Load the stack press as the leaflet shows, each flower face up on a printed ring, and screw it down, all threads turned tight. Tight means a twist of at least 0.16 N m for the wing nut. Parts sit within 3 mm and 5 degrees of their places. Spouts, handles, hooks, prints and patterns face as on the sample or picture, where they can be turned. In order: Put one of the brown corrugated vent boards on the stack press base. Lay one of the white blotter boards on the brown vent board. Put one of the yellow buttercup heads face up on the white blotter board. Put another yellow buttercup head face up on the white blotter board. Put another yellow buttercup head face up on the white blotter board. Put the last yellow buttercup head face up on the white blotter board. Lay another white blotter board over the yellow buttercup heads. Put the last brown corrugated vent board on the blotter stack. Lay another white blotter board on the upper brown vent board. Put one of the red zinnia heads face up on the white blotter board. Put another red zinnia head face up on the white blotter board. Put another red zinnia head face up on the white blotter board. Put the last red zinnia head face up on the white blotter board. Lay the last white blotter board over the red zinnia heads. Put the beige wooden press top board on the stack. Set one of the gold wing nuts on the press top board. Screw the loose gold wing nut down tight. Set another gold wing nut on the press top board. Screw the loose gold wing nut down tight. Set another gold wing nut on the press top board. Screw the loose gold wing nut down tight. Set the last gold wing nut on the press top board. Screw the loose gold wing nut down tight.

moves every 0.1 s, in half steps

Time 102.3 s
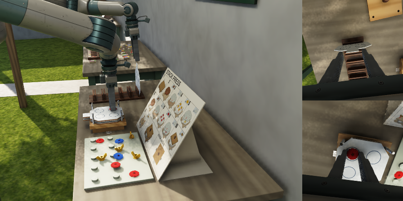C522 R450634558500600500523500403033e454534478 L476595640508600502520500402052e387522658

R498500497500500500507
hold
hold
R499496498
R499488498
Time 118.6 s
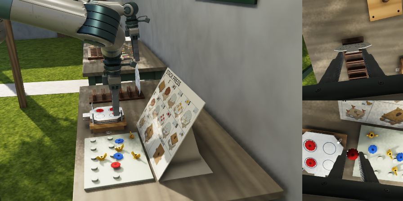C522 R458624525500600500520500402033e461523447 L476595640508600502520500402052e387522658

R467492599
R474494577
R482494555
R490496528
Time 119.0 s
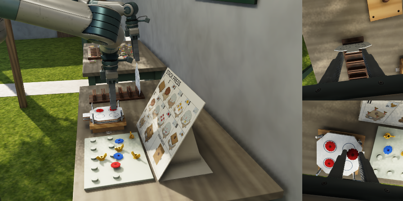C522 R453623541500600500521500402033e460525461 L476595640508600502520500402052e387522658

hold
R497498499
hold
hold
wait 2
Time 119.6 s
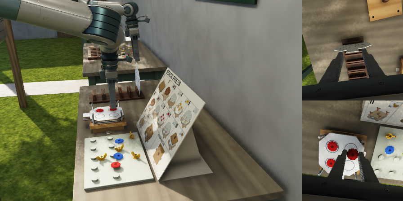C522 R453623541500600500521500402033e460525462 L476595640508600502520500402052e387522658

hold
R499498496
hold
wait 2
R498506501
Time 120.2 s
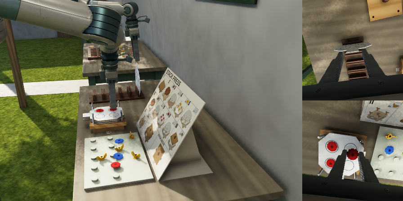C522 R453623541500600500521500402033e460525462 L476595640508600502520500402052e387522658

R498516504
R496532505
R496540505
R497542502
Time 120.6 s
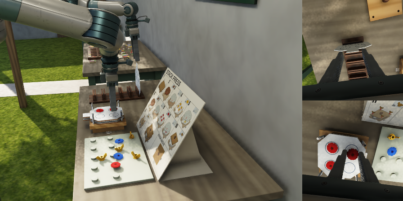C522 R453628542500600500520500402033e459529463 L476595640508600502520500402052e387522658

R498536501
R499524498
R497514499
R497506499
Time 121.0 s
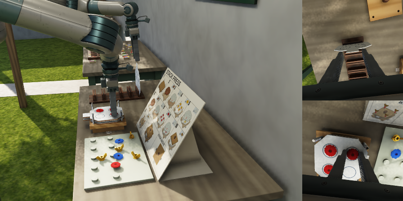C522 R453633543500600500521500402033e457532464 L476595640508600502520500402052e387522658

R497502499500500500510
R499498498500500500507
hold
hold
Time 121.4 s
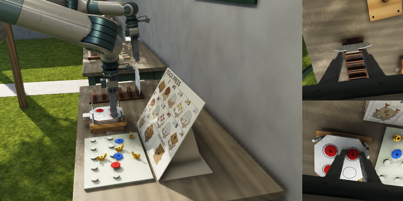C522 R453634543500600500521500402040e457533465 L476595640508600502520500402052e387522658

hold
R498488497e503488505
R499476496
R501458487
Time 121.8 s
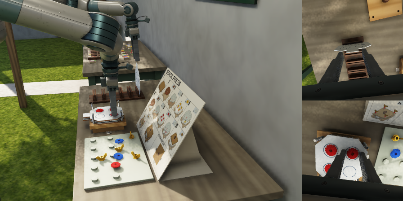C522 R453631543500600500520500402040e458531465 L476595640508600502520500402052e387522658

R501448473500504500500
R505450446500510500500
R509464420500516500500
R510486400500520500500e507486409
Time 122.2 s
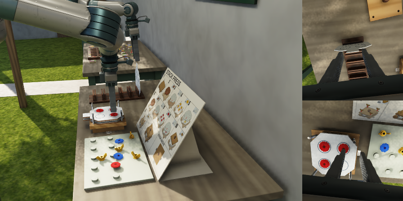C522 R454624533500600500514500401040e460526456 L476595640508600502520500402052e387522658

R513500390500522500500e501490401
R513510386500524500500e494496398
R513512386500526500500e489500397
R513516386500526500500e483502396
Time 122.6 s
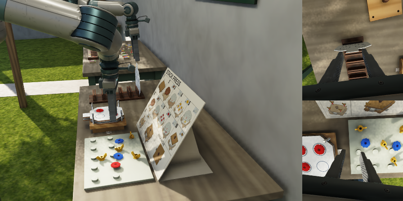C522 R457625516500600500502500400040e460525438 L476595639508600502520500402052e387522658

R513518386500526500500e479502401
R512518384500526500500
R512518384498526501500
R512518384498526501500
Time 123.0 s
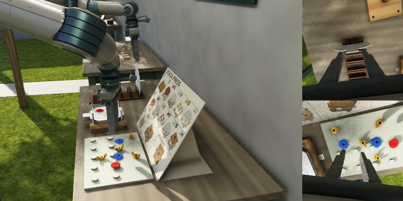C522 R459629496500600500486500401040e455525419 L476595640508600502520500402052e387522658

R513520386500526500500e465496408
R513518386500528500500
R513518386500528500500
R512518389500526500500
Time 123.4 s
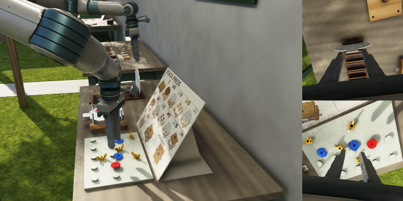C522 R462632474500600500468500405040e448524403 L476595639508600502520500402052e387522658

R512518396500524500500
R509514417500518500500e468492449
R506508441499514498500
hold
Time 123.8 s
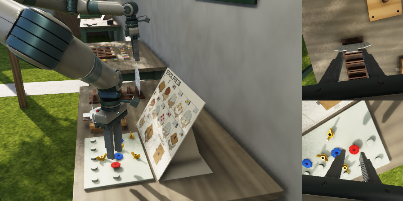C522 R463635461500600500458501409040e442523392 L476595639508600502520500402052e387522658

R500500486
hold
hold
hold
R497506499
